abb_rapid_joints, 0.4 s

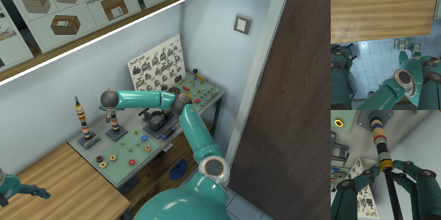R joints 120 52 -66 88 58 -100 10, 676 -161 188, 56 -28 -78, 63 76 17, 16, tips 0 -19 144, 12 20 146, -12 9 144. L joints 54 141 14 97 -32 115 -58, 292 328 396, 0 0 -100, 0 -100 0, 126, tips 0 75 145, 12 -74 147, -12 -74 147. Torso joints 354. Base. Camera -176 228 1058, 55 -46 -70, -64 -77 1
T_ROB_R: MoveAbsJ [119.6,52.1,-65.5,88.4,58.4,-100.1,9.7], vmax, fine, tool0;
T_ROB_R: g_MoveTo 16.2;
T_ROB_R: Set_thumb [0.0,-18.6,144.5];
T_ROB_R: Set_index [11.5,20.2,146.1];
T_ROB_R: Set_middle [-11.5,9.2,143.6];
T_ROB_L: MoveAbsJ [54.1,141.4,13.9,97.4,-31.7,115.1,-57.9], vmax, fine, tool0;
T_ROB_L: g_MoveTo 126.1;
T_ROB_L: Set_thumb [0.0,75.1,145.4];
T_ROB_L: Set_index [11.5,-74.1,146.5];
T_ROB_L: Set_middle [-11.5,-74.1,146.5];
Set_torso [353.7];
Set_base [0.0,0.0,0.0];

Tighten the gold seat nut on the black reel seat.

T_ROB_R: MoveAbsJ [126.6,42.8,-74.9,73.4,61.9,-108.0,26.4], vmax, fine, tool0;
T_ROB_R: g_MoveTo 1.8;
T_ROB_R: Set_thumb [0.0,-12.7,142.6];
T_ROB_R: Set_index [11.5,13.1,144.4];
T_ROB_R: Set_middle [-11.5,8.3,143.2];
T_ROB_L: MoveAbsJ [54.0,141.2,13.9,97.8,-31.7,114.8,-57.7], vmax, fine, tool0;
Set_torso [355.6];
Set_base [0.0,-0.1,0.0];
